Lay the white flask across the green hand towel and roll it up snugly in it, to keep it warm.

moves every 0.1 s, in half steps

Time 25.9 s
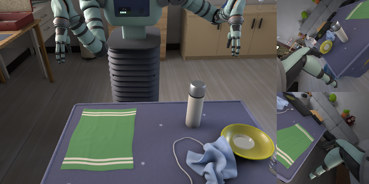C532 R422587464500600500493500400080t513490603i518589604m503590605e447602521 L607596491500600500507500600081t513510603i518411604m503411605e615580581

R499498503 L498496501
B504497501
B515490504
B526482508
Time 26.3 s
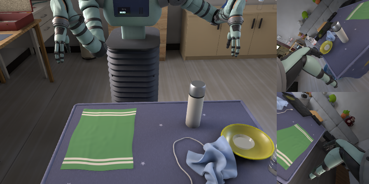C532 R421586461499600499494499400080t513490603i518589604m503590605e445602518 L605596489499600499506501600081t513510603i518411604m503411605e613579579

B531478509
R490504490 B529480508
R497498499 L498498501 B518487505
hold
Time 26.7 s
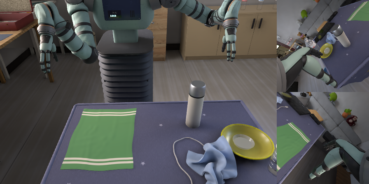C532 R413589447500600501496501400080t513490603i518589604m503590605e438602506 L597596478501600501504499600081t513510603i518411604m503411605e604580571

hold
hold
hold
hold
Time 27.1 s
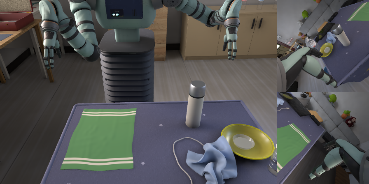C532 R415587450499600500496500400080t513490603i518589604m503590605e438602506 L599596481500600500504500600081t513510603i518411604m503411605e604580572

hold
hold
hold
R500502507t500502501i500498501m500497500 L498500497499498510500
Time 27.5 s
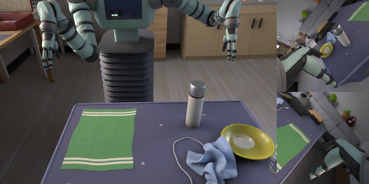C532 R415587449500600500496500400080t513490603i518589604m503590605e438602506 L598596481499600500504500600081t513510603i518411604m503411605e604580571

R495512503t500505501i500495501m500495500e469518513 L493502483498496520500
R489520501m500495500e455524521 L491504475497494527500
R488524502t500505500i500495500m500495500e450526526 L489506472496492532500
R491524505t500506501i500497501m500499500e451526531 L490508471494492533500
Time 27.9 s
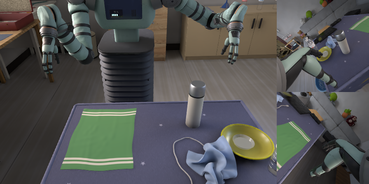C532 R413592449499600500496500400074t513496604i518583605m503584605e430606511 L596598474477597497499503600081t513510603i518411604m503411605e603582568

R493524508497500499500t500515502i500492502m500496501e452524532 L490510471493492536500
R492524507t499500500i500499500m500499500e452522532 L490508471493492536500
R491524505t500497499i500501499e451518531 L490508471495492535500
R491524505e453514531 L488510470495492535500
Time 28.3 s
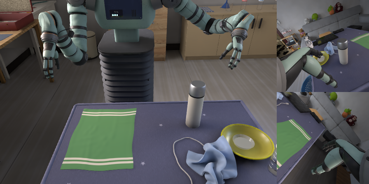C532 R412598450499600499496499400070t512499605i518581606m503582605e419611517 L593601467451587492492505600081t513510603i518411604m503411605e601588563

R491526505e458512531 L488510470493492536500
R491526505e460510530 L488510470492492534500
R491524505e461508529 L489510469494492533500
R491524505497500499500e464506530 L488510470495492535500
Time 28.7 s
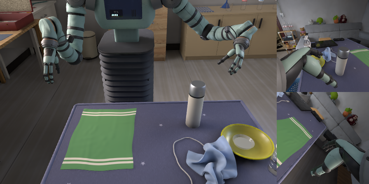C532 R410604451499600499496499400072t513497604i518582605m503582605e410613524 L590603460430570485485506599081t513510603i518411604m503411605e596594557

R491524505e469506530 L489512472495492535500
R492524507e476504527 L489510472495492535500
R490524506 L488510470495492535500
R490524506 L486512471495492535500
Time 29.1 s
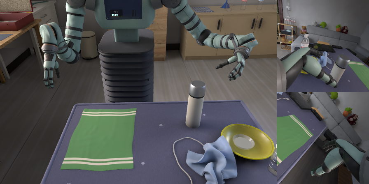C532 R409610452499600498496498400072t513497604i518582605m503582605e405614530 L587606453415548478478504597081t513510603i518411604m503411605e591600551

R491524505 L486512471495492535500
R494526506 L488512470495492535500
R493524504 L488512470494492533500
R493520504497500499500 L488510475495492528500
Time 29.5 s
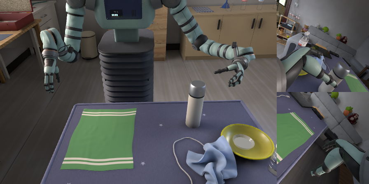C532 R408616452499600498496498400072t513497604i518582605m503582605e403615535 L584608446407523472472501596081t513510603i518411604m503411605e585605545

R493514504 L490506483497494523500
R496506505 L493500492498496513500
hold
hold
hold
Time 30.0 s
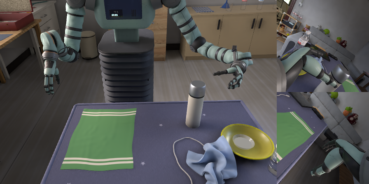C532 R407618453500600497496497400072t513497604i518582605m503582605e402615537 L583609444406515470469500595081t513510603i518411604m503411605e581607543

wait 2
L498494504
R498496504
hold
L498496501
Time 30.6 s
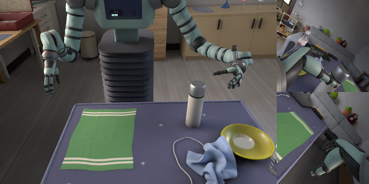C532 R407617453500600497496497400072t513497604i518582605m503582605e402615538 L583608444406515470469500595081t513510603i518411604m503411605e581607543

hold
hold
R498508501e497510495 L499506503e505506501
R498526501502500499500e493526495 L499524503502500499500e517516506
R500542500e488540495 L498542501e522528510
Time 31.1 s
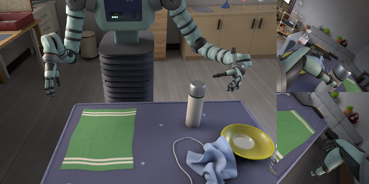C532 R407621453500600498496498400072t513497604i518582605m503582605e401618537 L583611444406516470469499595081t513510603i518411604m503411605e583609544

R500550500e486546499 L499550498e518534508
R498550501e485548502 L500550500e515538505
R499542503e485546497 L499540503e512538505
R499536503e484544493 L498534504e512538505
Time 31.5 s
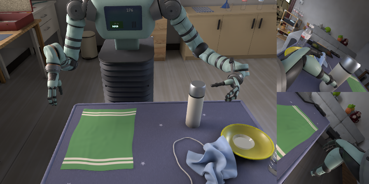C532 R407633453500600498496498400072t513497604i518582605m503582605e398628538 L583624444406516470469499595081t513510603i518411604m503411605e586617546

R499528503e480542489 L499526503e514536504
R499514503e477536483 L499512503498500501500e515530505
R498498501e479516487 L499498503e511514503
Le504500500
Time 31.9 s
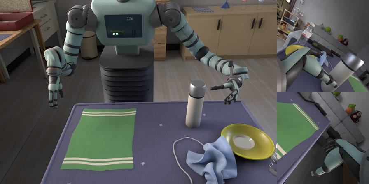C532 R407636452500600498496498400072t513497604i518582605m503582605e394635535 L583627444406516470469500595081t513510603i518411604m503411605e589623547

hold
hold
hold
L474508492
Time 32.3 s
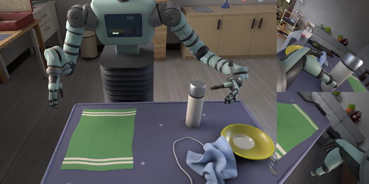C532 R407636453500600498496498400072t513497604i518582605m503582605e393635535 L583627444406516470469500595081t513510603i518411604m503411605e589622547

L448518486
L432522481
L424524479499502498500
R499498503498500501500 L426520480
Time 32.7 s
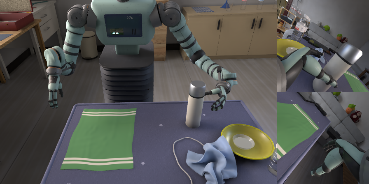C532 R407636453500600498496498400072t513497604i518582605m503582605e393635535 L568632439406516470470500595081t513510603i518411604m503411605e584627546

L437512483
L454506487
R498498501 L467504491
L482500497
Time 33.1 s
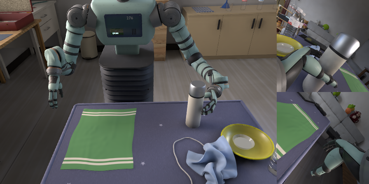C532 R407636453500600497496497400072t513497604i518582605m503582605e393635535 L559634436406516470470500595081t513510603i518411604m503411605e579630544

hold
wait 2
Lt500495501i500505501m500505500
hold
Li500505501m500505500
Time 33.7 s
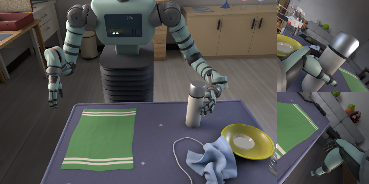C532 R407636453500600497496497400072t513497604i518582605m503582605e393635535 L558634436406516470470500595080t513507604i518415605m503414605e579630544

Lt500494500i500505500m500505500
Lt500494500i500505500m500505500
Li500504500m500505500
Lt500495500i500504500m500505500
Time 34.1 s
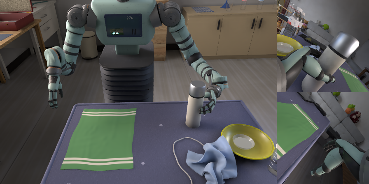C532 R407636453500600497496497400072t513497604i518582605m503582605e393635535 L558634436406516470470500595067t513500604i518421605m504420605e579630544

Lt500494500i500504500m500505500
Lt500494500i500504500m500505500
Lt500495500i500504500m500505500
Lt500499500i500501500m500501500
Lt500485499i500509500m500505499
Lt502469495i500519499m500510499
Lt503459490i499526497m500514498
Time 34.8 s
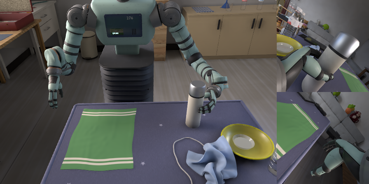C532 R407636453500600497496497400072t513497604i518582605m503582605e393635535 L558634436406516470470500595056t513494604i518425605m504425605e579630544

L501488502i499526497
L501472502498500501500t503459489i499528496m500516498
L494456501
L485450502500500496500t507459489
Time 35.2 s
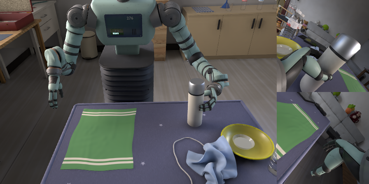C532 R407636453499600498496498400072t513497604i518582605m503582605e393635535 L558630436406516470470500595055t509493604i517426605m503425605e581629544

L466456501501502486500
L443474498504504475500
L428490495504506468500e521486476
L423498494505508465500e507494468
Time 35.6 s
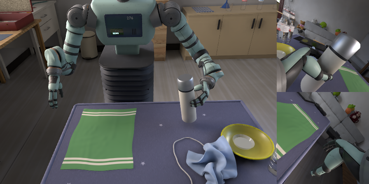C532 R407636453499600497496497400072t513497604i518582605m503582605e393635535 L549625436408530473472502596055t510494605i517427606m503426605e587624542

L419500496504508463500t508458488e498500460
L419498496504506463500
L418500494504506463500
L418500494504506463500
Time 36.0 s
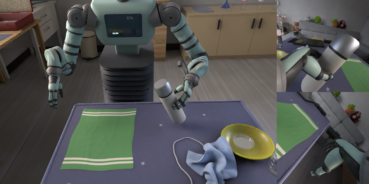C532 R407636453499600498496497400072t513497604i518582605m503582605e393635536 L529628434421558480479506598055t513494605i517426606m503426605e584626532

L418498494505506465500
L418498494505508465500
L419500496504508463500e448510429
L419500496504506463500
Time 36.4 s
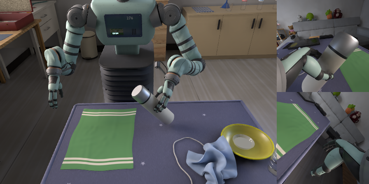C532 R407636453499600498496498400072t513497604i518582605m503582605e393635536 L512630432439578486486507599055t514494605i517426606m503426605e575628518

L416498495505506465500
L416500495505508465500
L416500495504508463500t503459488
L416500495504508463500
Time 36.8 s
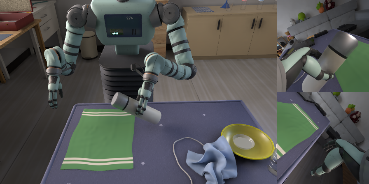C532 R407636453499600498496498400072t513497604i518582605m503582605e393635536 L494632431462592491492506599055t514494605i517426606m503426605e559628502

L416500495505508465500
L416500495503506466500e414474446
L416500495503506466500e423460438
L417500497505508465500e429444432
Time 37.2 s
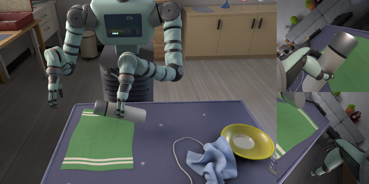C532 R407636453500600498496498400072t513497604i518582605m503582605e393635536 L478634429485599495498504600055t514493605i517426606m503426605e540622489

L422504496505508465500e424442444
L428508495503506466500e415448464
L443520498503506473500t501459488e432464481
L468534500e465482495
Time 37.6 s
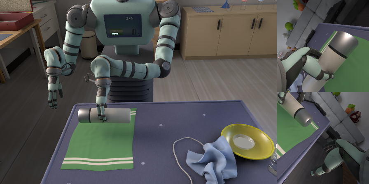C532 R406636453500600498496498400072t513497604i518582605m503582605e393635536 L461639428515599499504500600055t514493605i517426606m503426605e523612481

L488542502e491498501
L499538503499500503500e503502501
L504526502
L503508501
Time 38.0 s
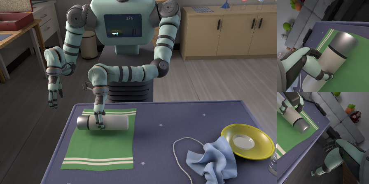C532 R407636453500600498496498400072t513497604i518582605m503582605e393635536 L459648428515599499504500600055t513493605i517426606m503426605e522612482

hold
hold
hold
hold
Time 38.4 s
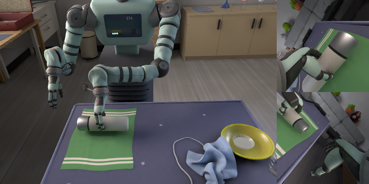C532 R406636453500600498496497400072t513497604i518582605m503582605e393635536 L459648428515599499504500600055t513493605i517426606m503426605e523612482

hold
L504492502
hold
hold
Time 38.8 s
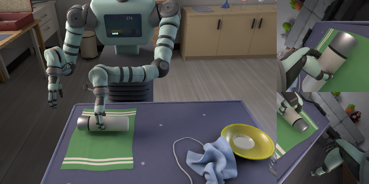C532 R406636453500600498496498400072t513497604i518582605m503582605e393635536 L459648428515599499504500600055t513493605i517426606m503426605e523612482

hold
L501496502
L499500503
L499502503501500497500
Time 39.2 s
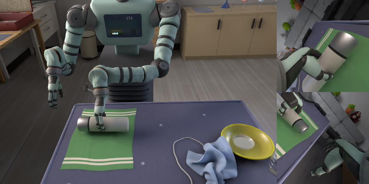C532 R406636453500600498496498400072t513497604i518582605m503582605e393635536 L459649428515599499504500600055t513493605i517426606m503426605e523612482

L499502503
L498504501
L501504502t501459488m501515497
L501502502
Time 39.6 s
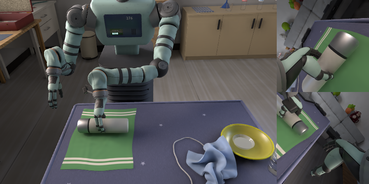C532 R406636453500600498496497400072t513497604i518582605m503582605e393635536 L459651428516599500504500600055t513493605i517426606m503426605e522612482

L501506502
L501492502
hold
hold
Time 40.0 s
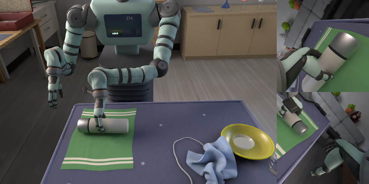C532 R406636453500600498496498400072t513497604i518582605m503582605e393635536 L459651428516599500504499600055t512493605i518426606m504426605e522612482

hold
hold
hold
L501498502t502470494i500519498m500511498
Lt500491500i500506500m500503500
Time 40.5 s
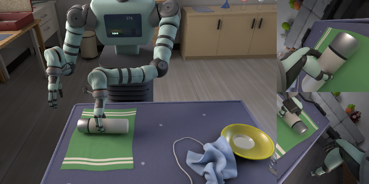C532 R406636453500600497496497400072t513497604i518582605m503582605e393635536 L459651428516599500504500600055t512494605i518426606m504425605e522612482

L502496503t500501500i500499500m500499500
Lt500501500i500499500m500499500
Lt500501500i500498500m500498500
Lt500501500i500498500m500498500
Lt500506499i500494500m500494500
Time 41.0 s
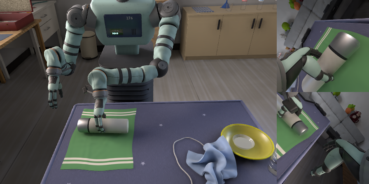C532 R406636453500600498496497400072t513497604i518582605m503582605e393635536 L459651428516599500504500600061t511497605i518423606m504423605e522612482

Lt501511499i500490500m500490500
Lt501508500i500492500m500493500
Lt501503500i500497500m500498500
R504496502 L503492501i500502500m500503500
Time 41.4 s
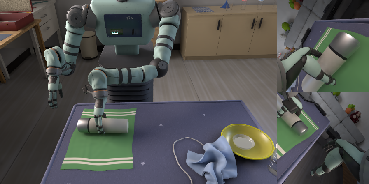C532 R406636453500600497496497400072t513497604i518582605m503582605e393635536 L459651428516599500504500600079t512506604i518414605m504415605e522612482

R514500504 L503480501t500498500i500504500
R527504507 L502466503i500502500
R539506508 L503454505i500498499
R546508508 L509450508i500496498
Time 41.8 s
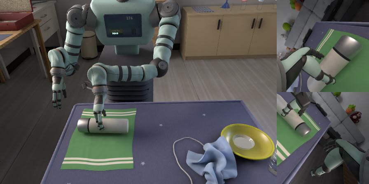C532 R412637454500600497496497400072t513497604i518582605m503582605e396636536 L459645428516599500504500600072t512504604i518421607m504418605e521612482

R550510511 L519456521499502503500
R550510511 L533468534500502507500i500496498e536524514
R549510509 L548482548497500511500i500496498e554540527
R549510509 L560494560498500513500e564550539
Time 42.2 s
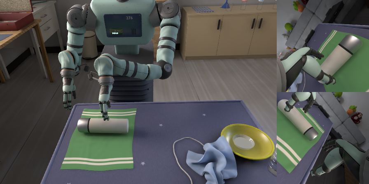C532 R422641455500600497496497400072t513497604i518582605m503582605e402638538 L465638435510599498505501600072t512504604i517420607m504418605e529617486

R546514508 L566500566499500514500e571548544
R542516506 L564506567500500512500e578536543
R541522504 L557526560501500509500e574526541
R539526503 L549542550e568520539
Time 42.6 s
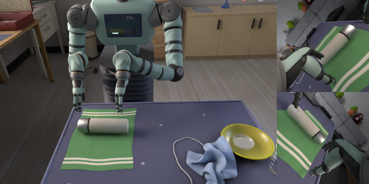C532 R432645456499600497496497400072t513497604i518582605m503582605e406639539 L478641448500600497505503600072t512504604i517420607m504418605e545626495

R531524501 L535546537501500502500
R521518500 L524542526
R512508500 L512524514
hold
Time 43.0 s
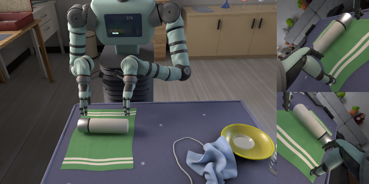C532 R437650456499600498496498400072t513497604i518582605m503582605e407639540 L484649454500600497505503600072t512504604i517420607m504418605e554628501

L501498502
R499496503500502500500
hold
hold
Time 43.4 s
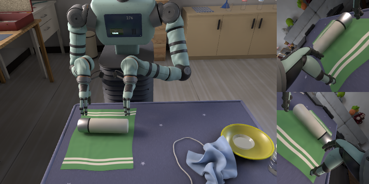C532 R437649456499600498495498400072t513497604i518582605m503582605e408639540 L484650454500600497505503600072t512504604i517420607m504418605e554628501

hold
hold
L498498501
hold
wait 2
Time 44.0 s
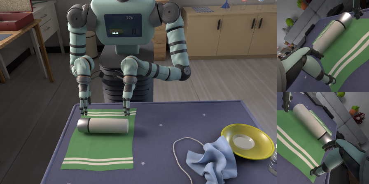C532 R437649456500600498495498400072t513497604i518582605m503582605e408639540 L484650454500600497505503600072t512504604i517420607m504418605e554628500

R500504500 L499504503
R498514501500498500500 L499512503500498500500
R497522502 L500520504
R497528499499498498500 L497526506502498499500
